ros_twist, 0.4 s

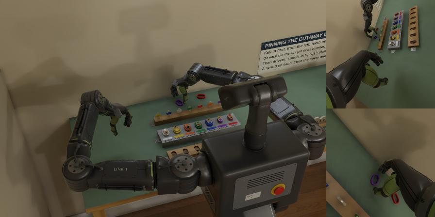R 702 11 838, 0 -1 -100, 95 31 0, 56, tips 15 11 124, 24 82 125, 6 82 125, -10 40 66, -21 40 59. L 450 340 953, -1 0 -100, -58 81 1, 50, tips 15 -15 125, 24 -79 125, 6 -80 126, -10 -40 66, -21 -39 59. Base. Camera -745 488 1998, 75 -20 -63, -29 -96 -4

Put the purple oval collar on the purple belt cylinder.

right_twist: {linear: {x: 0.001, y: 0.004, z: -0.024}, angular: {x: 0.00, y: 0.00, z: -0.03}}
right_gripper: {position: 0.056}
right_thumb: {thumb_x: 0.000, thumb_y: 0.000, thumb_z: 0.000}
right_index: {index_x: 0.000, index_y: 0.000, index_z: 0.000}
right_middle: {middle_x: 0.000, middle_y: 0.000, middle_z: 0.000}
right_ring: {ring_x: 0.000, ring_y: 0.000, ring_z: 0.000}
right_little: {little_x: 0.000, little_y: 0.000, little_z: 0.000}
left_twist: {linear: {x: 0.000, y: 0.000, z: 0.000}, angular: {x: 0.00, y: 0.00, z: 0.00}}
left_gripper: {position: 0.050}
left_thumb: {thumb_x: 0.000, thumb_y: 0.000, thumb_z: 0.000}
left_index: {index_x: 0.000, index_y: 0.000, index_z: 0.000}
left_middle: {middle_x: 0.000, middle_y: 0.000, middle_z: 0.000}
left_ring: {ring_x: 0.000, ring_y: 0.000, ring_z: 0.000}
left_little: {little_x: 0.000, little_y: 0.000, little_z: 0.000}
cmd_vel: {linear: {x: 0.000, y: 0.000}, angular: {z: 0.000}}
